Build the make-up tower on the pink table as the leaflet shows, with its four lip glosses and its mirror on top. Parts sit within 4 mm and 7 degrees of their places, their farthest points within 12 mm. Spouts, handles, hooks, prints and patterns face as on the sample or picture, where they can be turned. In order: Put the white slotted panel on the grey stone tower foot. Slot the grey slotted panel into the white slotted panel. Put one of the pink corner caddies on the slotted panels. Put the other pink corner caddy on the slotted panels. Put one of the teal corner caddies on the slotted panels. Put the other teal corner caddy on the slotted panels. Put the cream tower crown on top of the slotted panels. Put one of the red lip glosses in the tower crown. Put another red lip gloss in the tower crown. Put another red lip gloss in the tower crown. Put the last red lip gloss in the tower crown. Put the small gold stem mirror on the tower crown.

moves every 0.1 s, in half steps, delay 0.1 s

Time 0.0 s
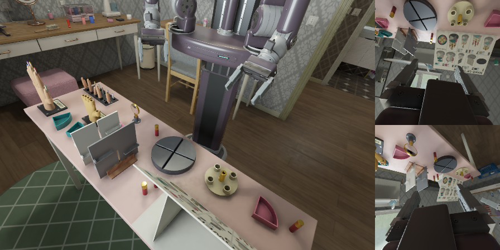C541 R472586444512573432598500517094e472475486 L548581380443565450566500425094e581476423

hold
B504498506
B513494520
B525490537
B535486552
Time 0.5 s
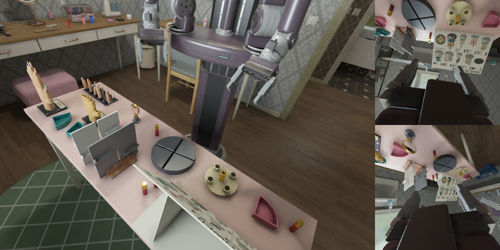C541 R471586440514573433598501521094e470475483 L550580379445565447569500428094e581476422

B540484559
B539484558
B533487550
L507498506 B523491536
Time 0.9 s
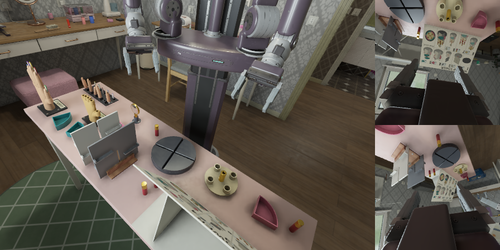C541 R465587414525573437593500537094e459475459 L553581367455565439580500440094e578476417

B510496517
hold
hold
hold
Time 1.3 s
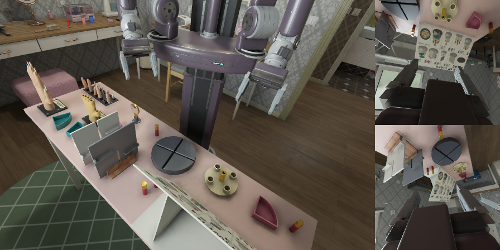C541 R466586409528573438591500541094e456475450 L556581366457565437583500444094e577476416

hold
hold
hold
R501498502
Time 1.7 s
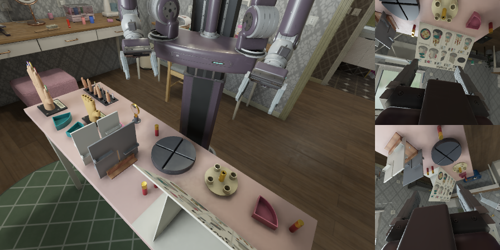C541 R466587408528573438591500541094e456476450 L555581366457565437583500444094e577476416

hold
L501498502
L500500500
R500508500e500510500 L500508500e500510500
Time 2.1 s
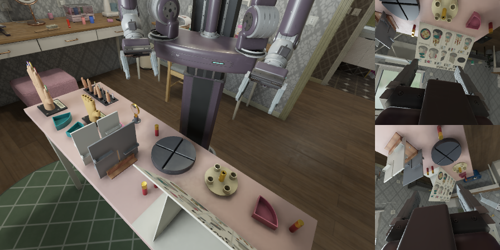C541 R466586409528573438591500541094e456475450 L555581366457565437583500444094e577476415

R500524500e500524500 L500522500e500524500
R500534500e500536500 L500534500e501534502
R500532500e503534501 L500534500e499534503
R501522502e503524501 L501522502e499524503
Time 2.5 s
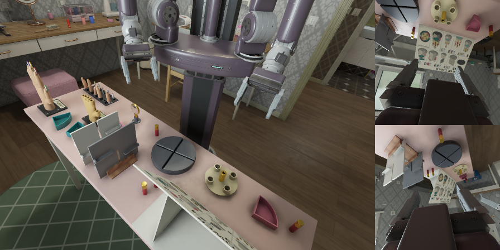C541 R466592409528573438591500541094e456480450 L555586366457565437583500444094e577480415

hold
hold
hold
R500500500 L500500500
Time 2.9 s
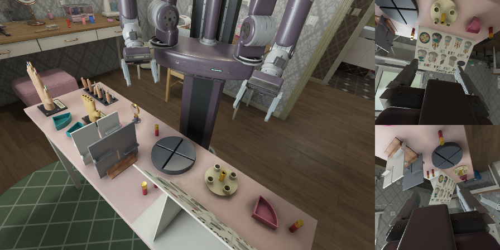C541 R466594409528573438591500541094e456483450 L555588366457565437583500444094e577483416

hold
R491502497 L500500500492512488500
R470506492502502501500 L500500500476538463500e499500504
R446510489507504504500 L500498500462558445500e500498500
R423514488510506505500 L500498500457566436500e501500502
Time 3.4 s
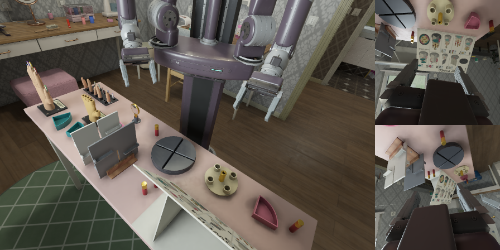C541 R463595408528573438591500541094e454483449 L556588366457565437574486435094e577483416

R409520490511508507500 L500500500457568436500e501500498
R399522498513510509500e475506495 L500500500457566436500e503500495
R395522505516510510500e461510497 L501500502457566436500e500500500
R396522515518510511500e474504498 L501498502457566436500e499500502
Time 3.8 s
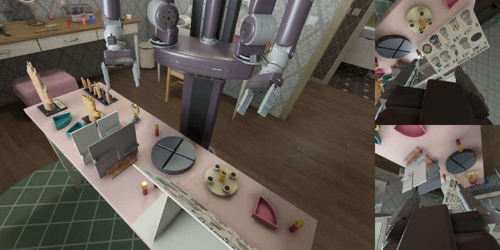C541 R445599406521579443593501536094e446485447 L555588366458565437519438424094e577483416

R398524527523510514500e490504503 L501498502457566436500e501498496
R399524538527510515500 L501500502457568436500
R405522546529510514500e483502499 L492500502467558447500e495500497
R414522554533510513500e490506503 L468504506483536472500e487498485
